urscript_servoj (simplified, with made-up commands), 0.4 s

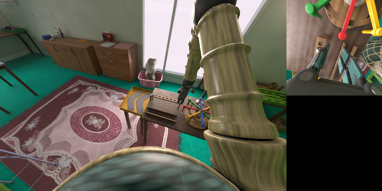R joints 126 6 -20 107 36 -24 69, 672 -439 184, 1 0 -100, -88 48 -1, 38. Torso joints 777. Base. Head -8 46. Camera 130 -11 871, 69 -10 -72, -14 -99 0
servoj([2.1921, 0.0984, -0.3568, 1.8605, 0.6203, -0.4104, 1.2024])
rq_move(169)
set_torso([0.777])
set_base([0.000, 0.000, 0.0000])
set_head([-0.1380, 0.8042])

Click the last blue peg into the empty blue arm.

servoj([2.1338, -0.0686, -0.3207, 1.7368, 0.6585, -0.5063, 1.3523])
set_base([0.000, 0.000, -0.0004])
set_head([-0.1355, 0.8048])
